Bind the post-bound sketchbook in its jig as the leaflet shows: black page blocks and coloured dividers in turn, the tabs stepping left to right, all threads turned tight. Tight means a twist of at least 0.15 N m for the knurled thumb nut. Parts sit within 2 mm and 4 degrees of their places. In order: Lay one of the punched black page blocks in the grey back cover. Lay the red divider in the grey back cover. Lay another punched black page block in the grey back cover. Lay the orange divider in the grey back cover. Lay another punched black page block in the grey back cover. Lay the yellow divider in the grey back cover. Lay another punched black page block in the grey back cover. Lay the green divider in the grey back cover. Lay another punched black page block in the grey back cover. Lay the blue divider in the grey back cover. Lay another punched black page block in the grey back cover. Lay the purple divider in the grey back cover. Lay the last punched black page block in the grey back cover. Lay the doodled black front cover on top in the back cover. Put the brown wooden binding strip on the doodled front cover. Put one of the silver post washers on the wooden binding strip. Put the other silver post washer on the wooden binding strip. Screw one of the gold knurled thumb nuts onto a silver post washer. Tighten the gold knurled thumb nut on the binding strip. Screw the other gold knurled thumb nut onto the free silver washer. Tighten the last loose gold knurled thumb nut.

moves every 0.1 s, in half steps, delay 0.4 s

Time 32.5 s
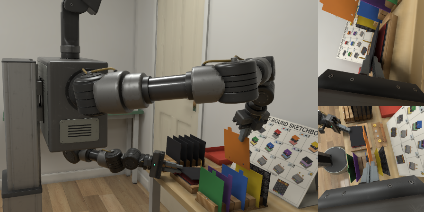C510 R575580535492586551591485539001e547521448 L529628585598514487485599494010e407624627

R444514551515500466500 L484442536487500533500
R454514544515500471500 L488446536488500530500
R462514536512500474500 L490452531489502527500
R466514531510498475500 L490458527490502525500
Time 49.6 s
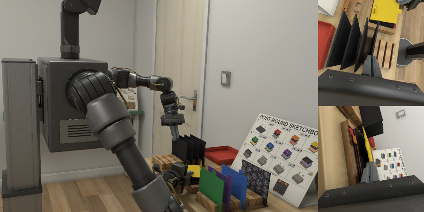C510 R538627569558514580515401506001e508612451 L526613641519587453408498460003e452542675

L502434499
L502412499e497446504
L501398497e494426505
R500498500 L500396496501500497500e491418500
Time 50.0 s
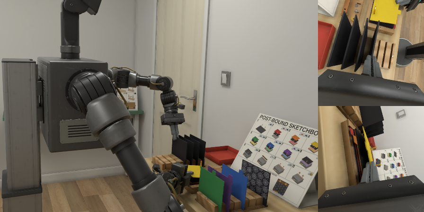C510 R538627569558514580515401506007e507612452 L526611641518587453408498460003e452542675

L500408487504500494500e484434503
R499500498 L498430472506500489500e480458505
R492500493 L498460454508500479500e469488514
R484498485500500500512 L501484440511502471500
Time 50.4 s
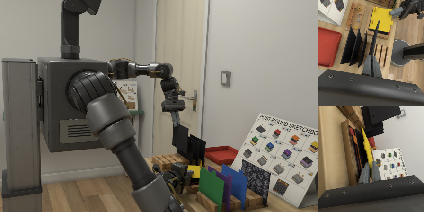C510 R538627569558514580515401506008e507612451 L526595641519587454408499460003e451531676

R474496477498500501500 L498498430512502465500
R469492468498500505500e490496474 L498504426514500465500
R472484460494500511500e501486464 L498508426514500465500
R489468457491500519500e517472461 L501508427514500465500
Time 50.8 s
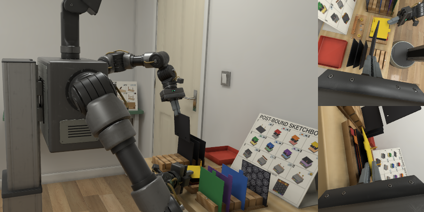C510 R537627568558514580515401506007e507612451 L526580634529586459409512460003e447522677

R505454458489500527500e540452459 L503512426513500463500
R513446461487500533500e565428460 L504514428514502465500
R513446463487500533500 L503516435513502467500
R512450465488500530500 L503516441512500470500
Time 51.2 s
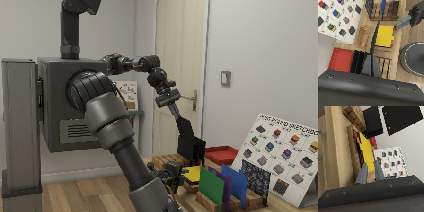C510 R531624561558519579520403509019e506611445 L526581619551580468415539464003e444526680

R512452468487498528500 L502518448511500471500
R511456471488498526500e599334485 L503520459510500475500
R511464473490500525500e580338496 L504524467509500478500
R511470471489500523500e563348508 L503526470509500478500
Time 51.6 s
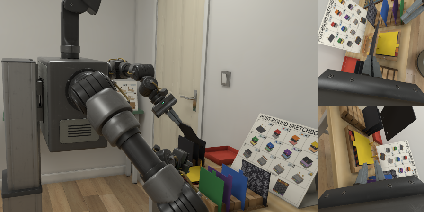C510 R533613553551539577541411517019e517598437 L527584604569568475428562469003e450531677

R512476470490500520500e540372510 L504526476508500479500
R513482472490502520500e528396507 L503528479506500480500
R511486477490500520500 L504528480506502480500
R512488479490500520500 L503528483507502481500
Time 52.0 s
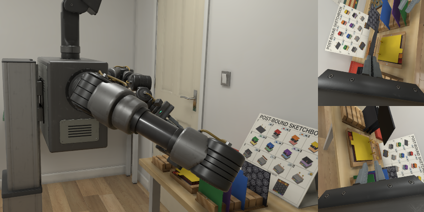C510 R536604547543552574556420524019e535568433 L528589595580556480440576475003e457540672

R512494479491500518500 L503526488507500481500
R511498481492500517500 L504524489507500481500
R511500481492500517500 L505526491508498483500
R511500481492500515500 L507526492507498481500
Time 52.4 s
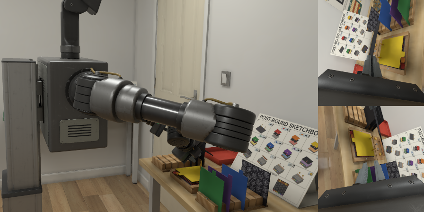C510 R538600541535562570566430528019e541546434 L529595590587546482451585479003e453563671

R513502476490500520500 L509532491508498479500
R520504468487500528500 L510544489510498473500
R525506459485500534500 L507548488511498471500
R528506456486500535500 L505544491511498473500
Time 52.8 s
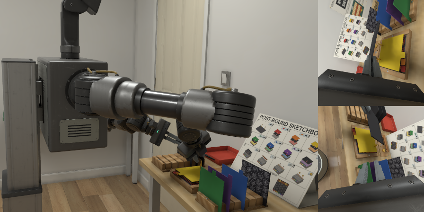C510 R541599537528569566574441531019e541538432 L530602588591538484460590484003e438594661

R528506456486500535500 L502532495509498481500
R527506459484500536500 L499522498505500487500
R523504460484500536500 L499514498502500490500
R522504463485500534500e508482512
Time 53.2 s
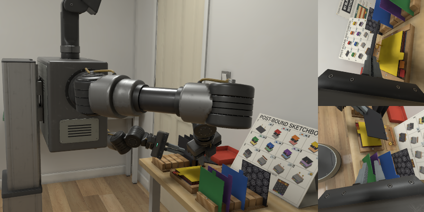C510 R545600530512580559584460536019e539532429 L531611585597522487476597490003e426611646

R520502466489500527500 L500502500
R515502475491500519500
R507502486494500511500
R502500495
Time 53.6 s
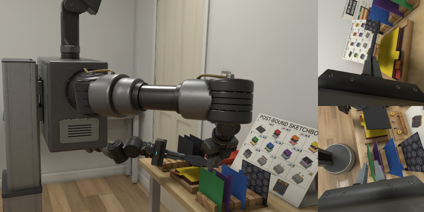C510 R550601521490586550591488539019e539529428 L531616585598514488485599494003e422615641

hold
R500500500500500500500
hold
hold
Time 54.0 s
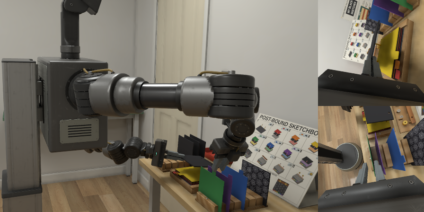C510 R553602517479587546592501539019e540528430 L531616585598514488485599494003e422616641

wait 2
R500514500 L497500499501500497500
R500532500 L497504499501502497500
R500546500 L499508498501502497500
R497550499498498501500 L500514500
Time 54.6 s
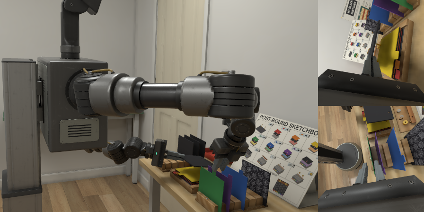C510 R553602517479587546592502539019e540527431 L531616585598514488485599494003e422616641

R497538499 L497522499
R500518500500500500480 L497528499
R500504500 L500534500
L500538500499500503500
